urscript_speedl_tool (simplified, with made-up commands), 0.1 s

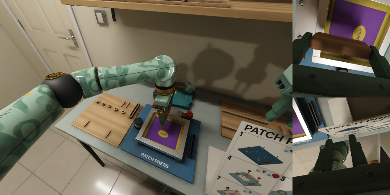R 315 225 158, 1 100 0, 91 -1 -41, 28. L 88 401 311, 16 99 -6, -40 0 -92, 99. Base. Camera 550, 0 71 71, 100 0 0

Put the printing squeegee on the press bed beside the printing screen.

right: speedl(in_tool([0.000, 0.000, 0.000, 0.00, 0.00, 0.00]), a=5)
right: rq_move(191)
left: speedl(in_tool([0.220, 0.051, 0.033, 0.00, 0.00, 0.00]), a=5)
left: rq_move(48)
set_base([0.000, 0.000, 0.00])
